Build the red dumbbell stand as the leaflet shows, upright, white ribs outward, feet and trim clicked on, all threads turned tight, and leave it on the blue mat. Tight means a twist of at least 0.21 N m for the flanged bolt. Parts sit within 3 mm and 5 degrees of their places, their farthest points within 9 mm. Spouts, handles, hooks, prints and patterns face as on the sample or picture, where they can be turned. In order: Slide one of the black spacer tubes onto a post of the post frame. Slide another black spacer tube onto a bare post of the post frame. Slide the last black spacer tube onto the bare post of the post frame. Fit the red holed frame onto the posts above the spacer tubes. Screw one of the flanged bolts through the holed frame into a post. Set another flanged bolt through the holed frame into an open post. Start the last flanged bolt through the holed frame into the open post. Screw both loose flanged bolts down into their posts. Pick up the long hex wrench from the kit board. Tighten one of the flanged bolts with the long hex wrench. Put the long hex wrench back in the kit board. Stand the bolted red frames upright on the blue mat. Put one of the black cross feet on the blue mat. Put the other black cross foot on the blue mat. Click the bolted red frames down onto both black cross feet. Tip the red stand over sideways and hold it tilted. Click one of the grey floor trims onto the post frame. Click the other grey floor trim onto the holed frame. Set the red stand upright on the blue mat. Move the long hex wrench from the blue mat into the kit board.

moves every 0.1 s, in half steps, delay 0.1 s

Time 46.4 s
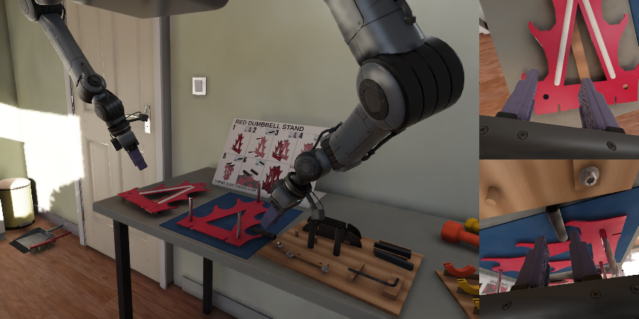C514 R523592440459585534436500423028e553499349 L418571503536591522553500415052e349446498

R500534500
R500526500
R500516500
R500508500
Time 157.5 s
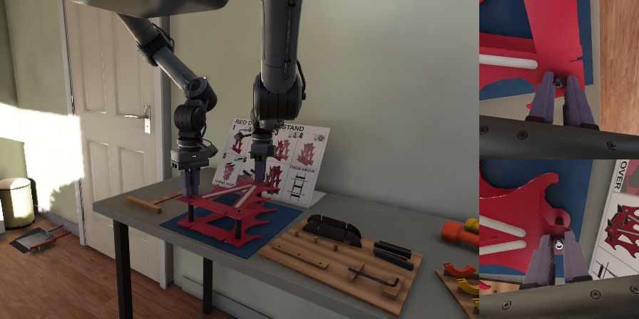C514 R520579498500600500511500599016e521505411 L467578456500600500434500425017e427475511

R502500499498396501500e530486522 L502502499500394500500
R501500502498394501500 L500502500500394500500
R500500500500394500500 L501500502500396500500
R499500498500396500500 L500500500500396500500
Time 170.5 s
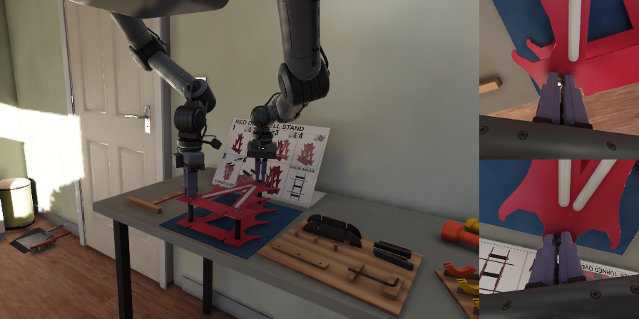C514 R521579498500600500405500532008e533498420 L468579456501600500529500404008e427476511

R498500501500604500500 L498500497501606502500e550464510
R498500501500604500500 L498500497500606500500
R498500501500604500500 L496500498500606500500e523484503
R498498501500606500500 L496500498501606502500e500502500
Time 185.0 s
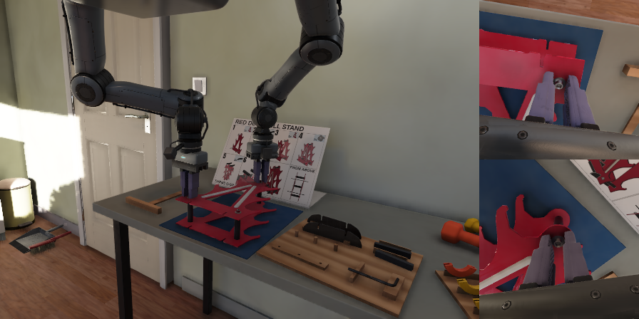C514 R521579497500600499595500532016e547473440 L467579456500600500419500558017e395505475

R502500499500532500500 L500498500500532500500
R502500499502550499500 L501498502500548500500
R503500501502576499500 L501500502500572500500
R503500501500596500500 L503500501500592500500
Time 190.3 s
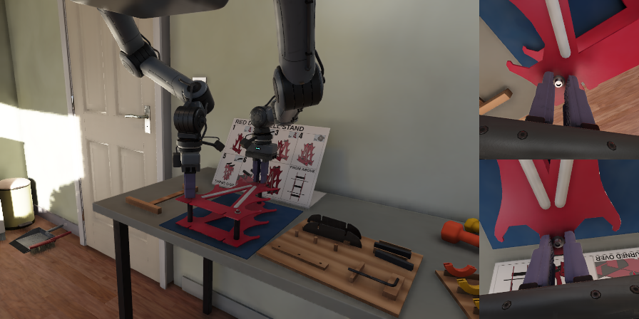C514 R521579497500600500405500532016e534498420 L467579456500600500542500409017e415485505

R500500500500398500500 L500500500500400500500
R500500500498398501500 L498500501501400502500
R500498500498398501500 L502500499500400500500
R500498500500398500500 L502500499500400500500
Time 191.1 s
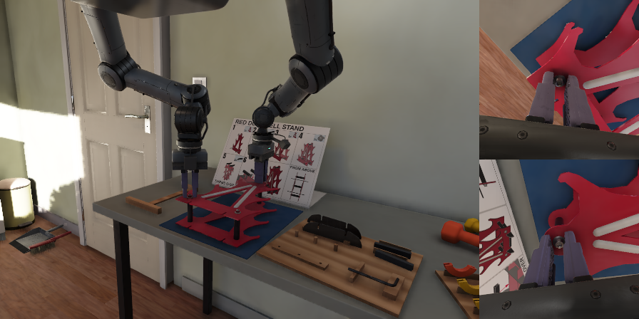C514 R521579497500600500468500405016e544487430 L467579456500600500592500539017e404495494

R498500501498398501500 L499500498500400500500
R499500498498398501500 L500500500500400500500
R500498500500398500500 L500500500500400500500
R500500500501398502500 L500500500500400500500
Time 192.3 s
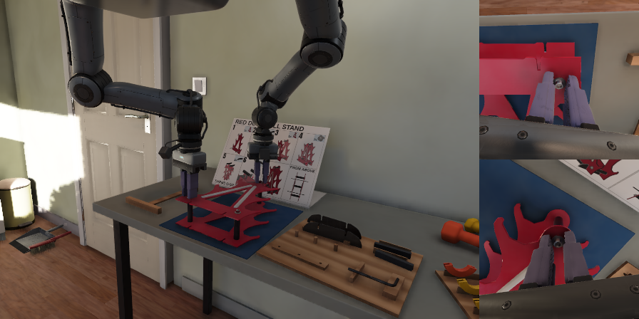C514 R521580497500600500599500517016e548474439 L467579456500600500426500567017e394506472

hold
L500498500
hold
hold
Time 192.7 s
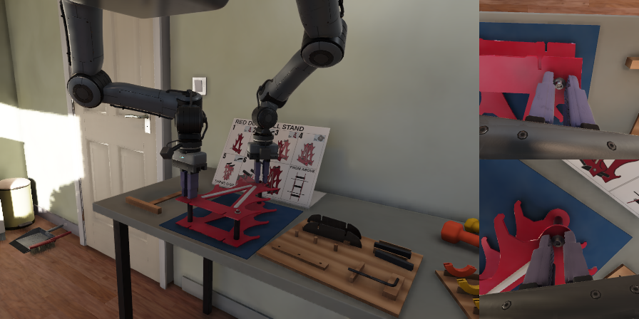C514 R521580497500600500598500517016e548474439 L467579456500600500426500567017e394506472

R500500500500508500484 L500500500500506500484
R500500500500518500500 L500500500500516500500
R500500500500532500500 L500500500500532500500
R501500502500550500500 L500500500500548500500
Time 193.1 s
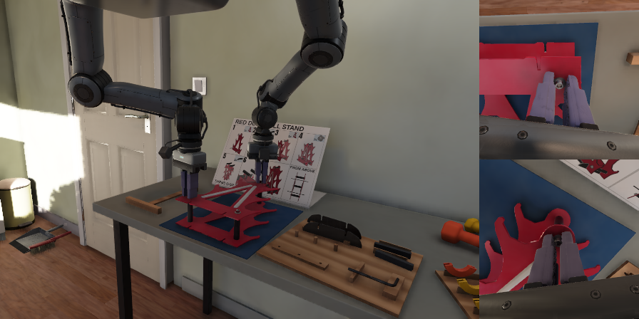C514 R521580497500600500600500504008e548475438 L467579456500600500435500576009e395505474

R501500502500574500500 L502500499500570500500
R501500502500594500500 L502500499500588500500e518482545
R503500501500602500500 L502500499500596500500
R503500501500604500500 L502500499500600500500
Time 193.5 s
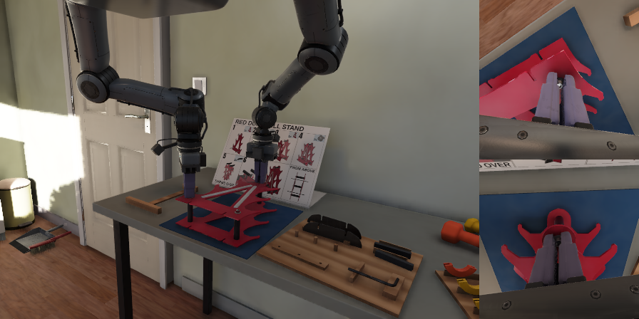C514 R520580497500600500581500442008e547479435 L467579456500600500492500600008e398501483

R503500501500606500500 L502500496500600500500
R503500501500606500500 L502500496500600500500
R503500501499604498500 L502500496500598500500
R504500500499604498500 L501500495500598500500
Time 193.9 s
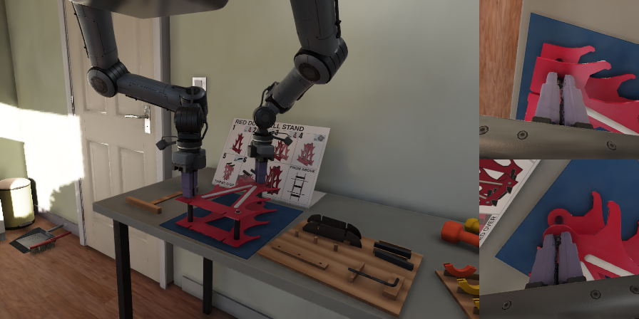C514 R520580497500600500514500401008e545485431 L467579456500600500563500578008e402497491

R504500500500604500500 L501500495500600500500
R503500498500604500500 L501500495500600500500
R502500499499604498500 L499500494500600500500e526476531
R500500500499604498500 L499500494498600501500
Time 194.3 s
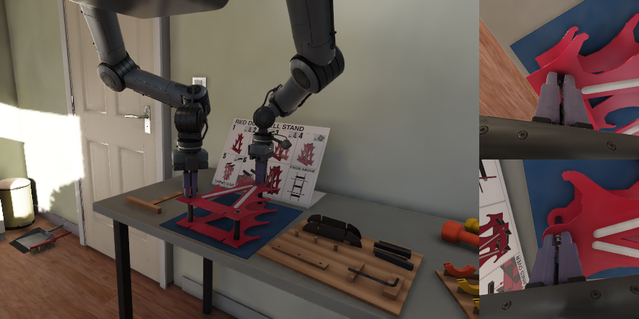C514 R521580497500600500439500421008e542490427 L467579457500600501599499513008e407493497

R500500500500606500500 L499500494498600501500
R498500501500606500500 L497500495498598501500
R498500501500606500500 L498500497500598500500
R497500499500604500500 L498500497500600500500
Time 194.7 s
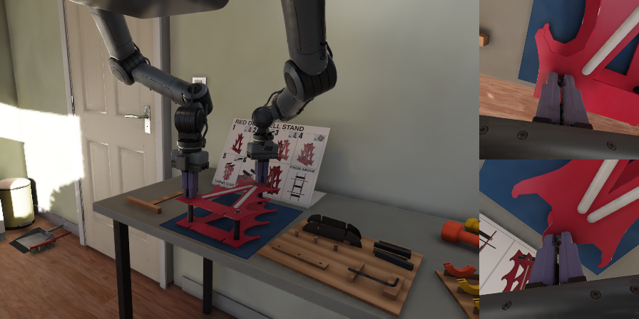C514 R521580497500600500401500488009e537495423 L468579456501600500582500442008e412488503

R497500499500604500500e474522476 L498500497500602500500
R496500500500606500500 L498500497500602500500
R496500500501606502500 L498500497500602500500
R495500499501606502500 L499500498500600500500
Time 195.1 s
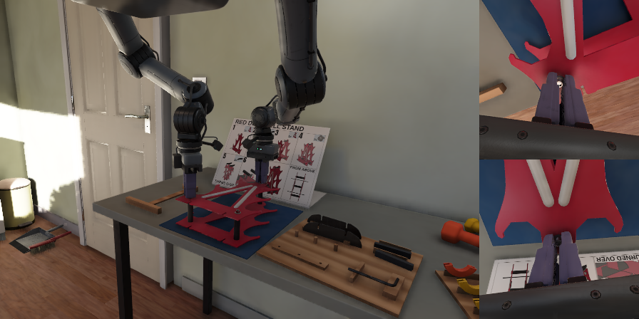C514 R522580497501600499422501563009e531500417 L467579456501600500519500402009e419482507

R493500500501606502500 L501500497500600500500
R494500501500604500500 L501500497501600502500
R494500501502604499500 L501500497500600500500
R495500503503606501500e477512481 L499500498500602500500e545466513
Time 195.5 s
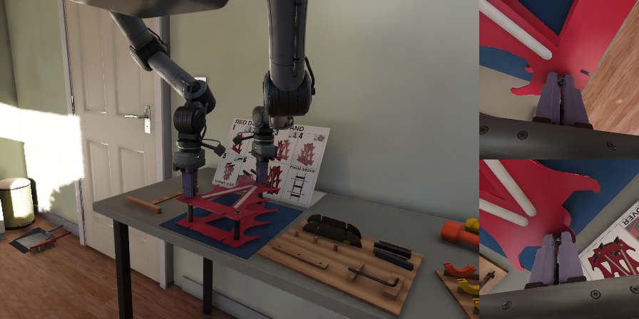C514 R522580496501600499491501600009e523504411 L468579456500600500447500415008e427476511

R495500503503606501500 L498500497500602500500
R495500503502600499500 L498500497500596500500e534476505
R495500503502574499500 L497500499500572500500e508494502
R496500505503546501500 L497500499501544502500
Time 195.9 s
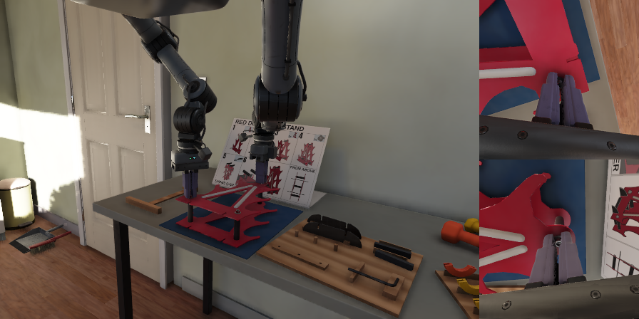C514 R521580496500600499558501582008e519506409 L468579456501600500405501468008e434471512

R496500505503522501500 L497500499501522502500
hold
hold
R498500504500500500512 L497500499500498500513
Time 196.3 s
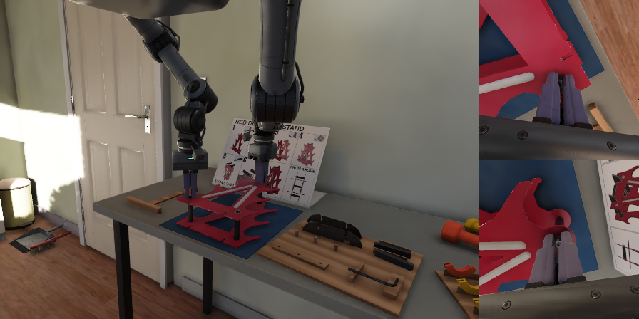C514 R521580496500600499566501575008e519506408 L468579456500600500403500477007e435470512

hold
hold
hold
hold
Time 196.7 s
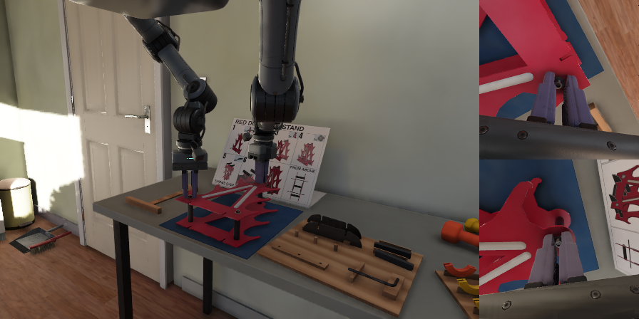C514 R521580496500600499566501575020e519506409 L467579456500600500403500477020e435470512

L501500502500500500500
R498498501 L503498501500498500500
R498490501502494499500 L501490502500492500500
R500476500502486499500 L500480500500484500500
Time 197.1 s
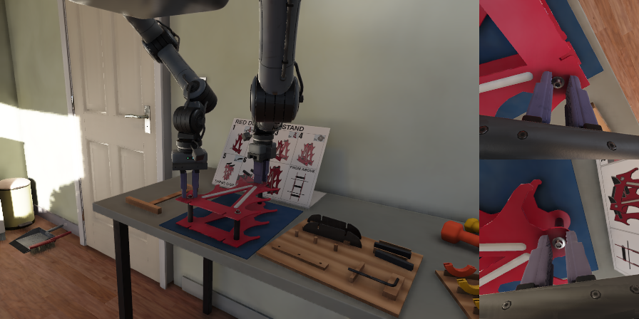C514 R521579497500600500565500576020e519506408 L467579456500600500403500474020e434470512

R501462497500472500500 L500464500500466500500
R505454492500458500500 L498454504499446498500
R512466477502446499500 L490462515502430496500
R520486455502438496500 L480474529505422492500
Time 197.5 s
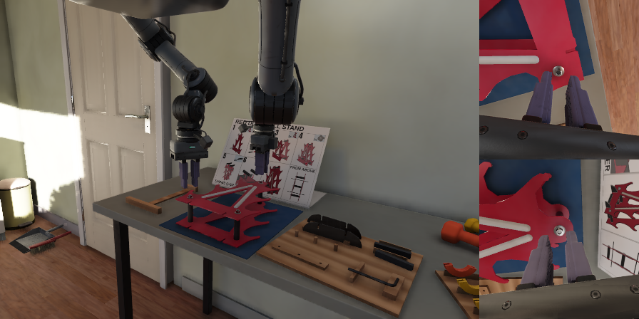C514 R522570495500600501539499592020e518508405 L466570458501600501420502440020e429469515

R530498430503434493500 L467482543506418487500
R538500416507432491500 L457486561508416481500
R543502409505434490500 L449486570507416477500
R545504405504434488500e516508411 L445484575507416473500
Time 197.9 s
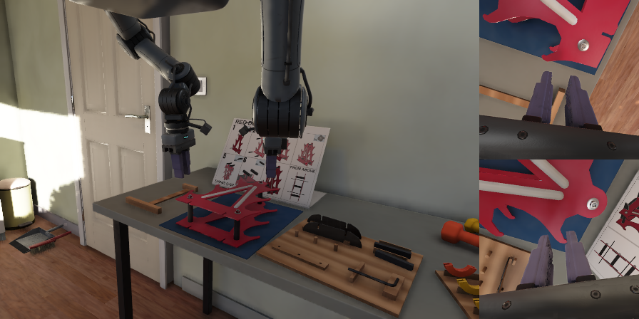C514 R530570477506600507488494599020e521512387 L458566470512599510473513405020e404466518

R545502405504434488500e524502411 L444484578503418470500
R545502405502434487500e533494408 L445484580501420467500
R544502403501436486500e554484404 L447482579499420463500
R545502405502436485500e588470398 L449482575496424463500e373460441
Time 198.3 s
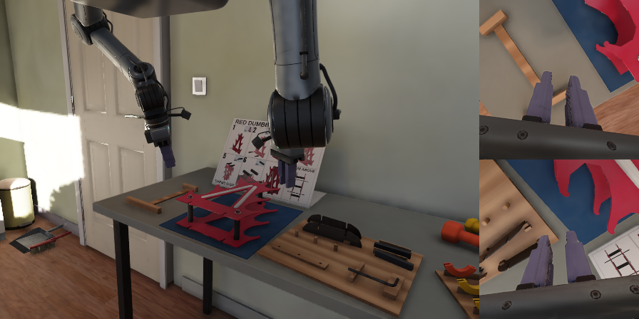C514 R540570456511598513441496581020e529511366 L445563487525594522537512408020e370455512

R549502403501436483500e615446393 L457484568497440467500e404470446
R549502403499436482500e617424392 L465486554499458475500
R546502407498436480500e618400401 L478490537501478483500
R543502409498438480500 L487496522502494492500
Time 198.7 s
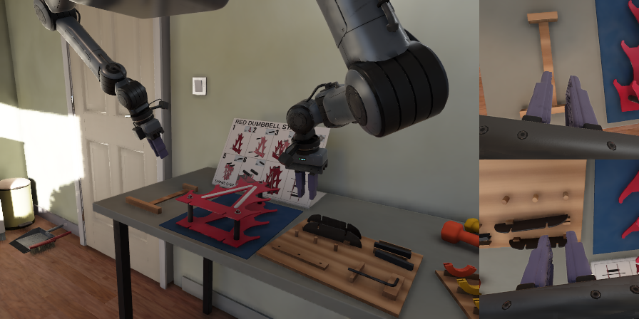C514 R550570435516597520410507542020e555494342 L437559499534589531567500426020e355449503

R545502405498440480500 L496500509
R547500404498438478500 L499500503
R547500404497436476500
R547500404494438475500
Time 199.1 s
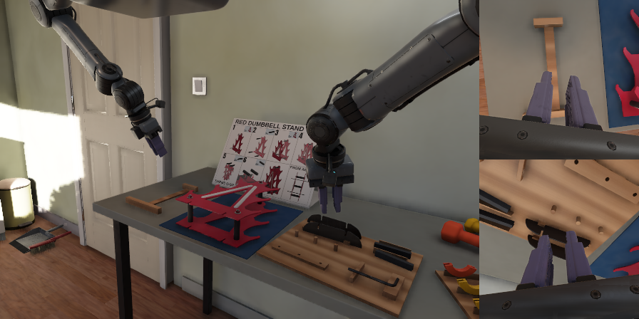C514 R560570414521594527403523496020e575467330 L436559500535588531567500426020e354449502

R546500407495438473500 L500500500502500499500
R548504408494438471500
R540520420493440469500
R533538438493442469500
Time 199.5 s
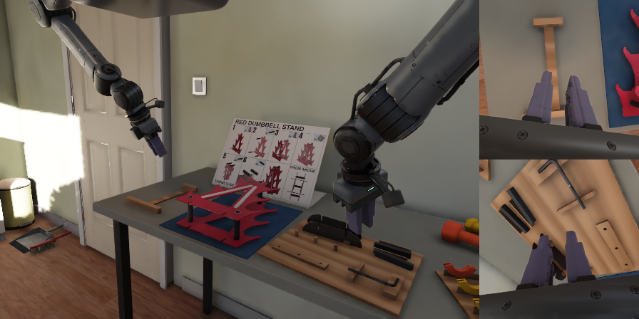C514 R569572394526591533422540452020e580451327 L436559500535588532567500426020e354449502

R518558461495450473500
R508568481497464479500
R501556495499482487500
R501534502
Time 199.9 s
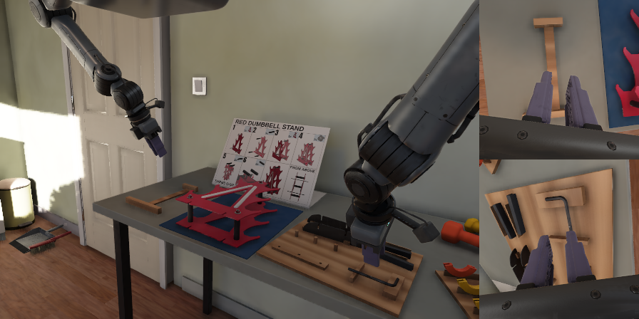C514 R572585388531587539446550432020e574461325 L436559500535588532567500426020e354449502

R503516501
R500504500500500500500
hold
hold
R501512502500500500494
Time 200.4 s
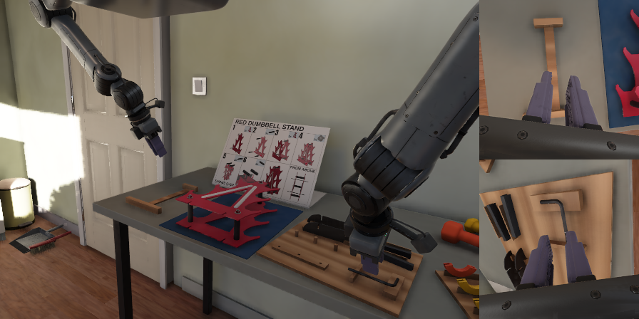C514 R572587388531587539446550432020e573463325 L436559500535588532567500426020e354449502

R504526502
R503536505
R507538508
R508530509
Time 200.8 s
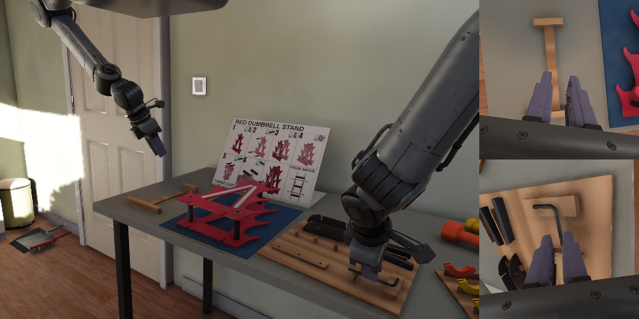C514 R573594389531587539446550432014e569469326 L436559500535588532567500426020e354449502

R507520508
hold
hold
R500500500
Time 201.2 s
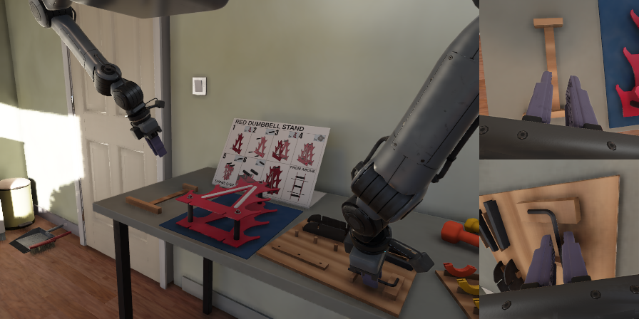C514 R574597390531587539446550432014e568471326 L436559500535588532567500426020e354449502

hold
R500500500500500500486
hold
hold
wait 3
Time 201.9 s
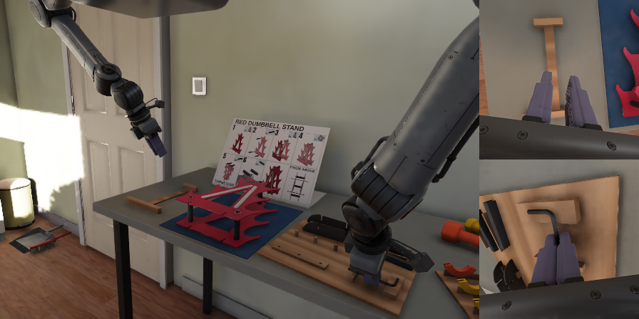C514 R574597390531587539446550432004e568471326 L436559500535588532567500426020e354449502

R500498500
R500488500
R498474501
R497454502499502503500
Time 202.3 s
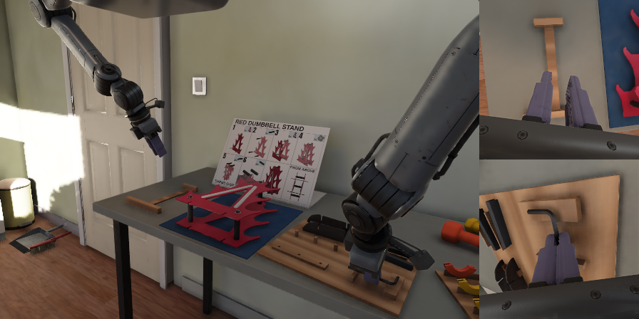C514 R574594390531587539446550432004e570469326 L436559500535588532567500426020e354449502

R492438507500506507500
R480432514500514516500
R463432524502522527500
R450426533501528537500
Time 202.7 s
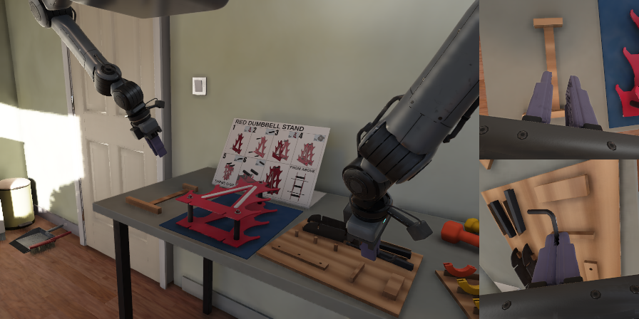C514 R569579394524590537434543439004e577456326 L436559500535588532567500426020e354449502

R441422538501534541500
R432432546502536546500
R419450556501536548500
R410474564500536547500
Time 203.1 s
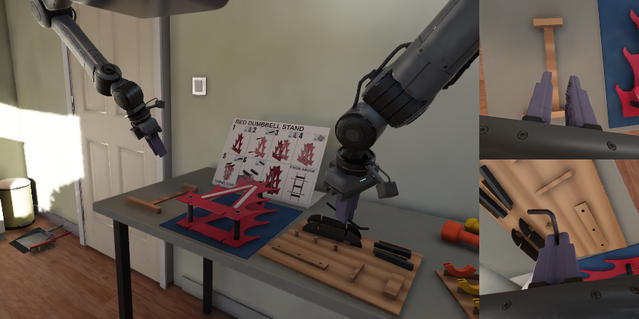C514 R554565403503594534410517460004e583448329 L436559500535588532567500426020e354449502

R408492567502536546500
R404500569502536546500
R406500568501534544500
R406500568501534544500e467578520
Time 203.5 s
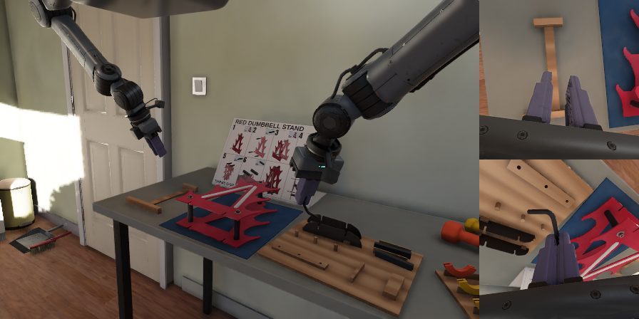C514 R533564418481591537402485486004e577464331 L436559500535588532567500426020e354449502

R406500568501534544500
R409500569502534543500
R407498570502534543500 L500500500
R409498569502534543500
